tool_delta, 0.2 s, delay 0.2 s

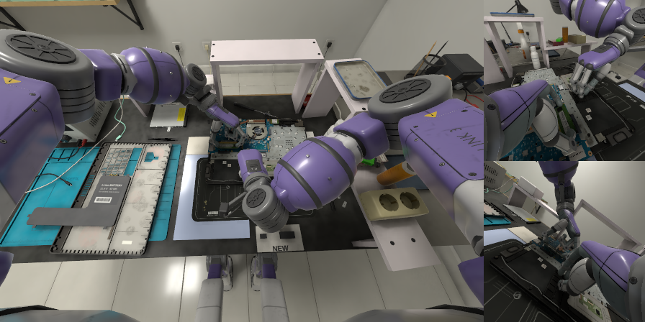R 8 465 218, -5 95 32, -12 -32 94, 8, tips 14 37 123, 23 60 126, 6 60 125, -10 40 66. L -49 465 295, -3 85 -53, -100 1 6, 36, tips 18 -12 114, 15 -81 114, 7 -45 64, -10 -43 57. Base. Head 0 63. Camera 501, 0 89 46, 100 0 0

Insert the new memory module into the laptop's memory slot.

R498499507500499500509t500492502i500500500m500501500r500500500 L495502500500497501485t498485497i502515497m500500500r500500500 B500500500 E500499
